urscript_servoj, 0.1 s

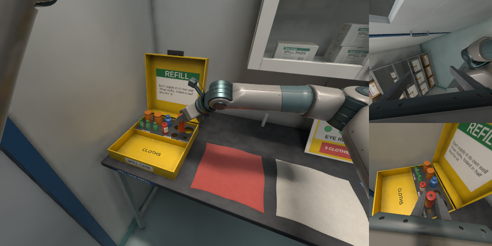R joints 95 34 -91 113 -118 56 48, 683 -5 136, 54 47 -70, 66 -76 0, 28. L joints 128 -5 5 91 10 100 74, 48 290 666, -63 24 -73, 63 -39 -67, 128. Torso joints 572. Base. Head -2 36. Camera 142 -4 513, 81 -3 -59, -4 -100 0
servoj([1.6599, 0.5853, -1.5957, 1.9645, -2.0557, 0.9701, 0.8427]) # right
rq_move(200) # right
servoj([2.2272, -0.0899, 0.0803, 1.5904, 0.1762, 1.7384, 1.2847]) # left
rq_move(0) # left
set_torso([0.572])
set_base([0.000, 0.000, 0.0000])
set_head([-0.0361, 0.6289])

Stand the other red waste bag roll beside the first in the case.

servoj([1.6348, 0.5135, -1.6072, 1.9002, -2.0969, 0.9564, 0.8608]) # right
rq_move(206) # right
servoj([2.2285, -0.0899, 0.0801, 1.5884, 0.1756, 1.7391, 1.2846]) # left
set_base([0.000, 0.000, 0.0003])
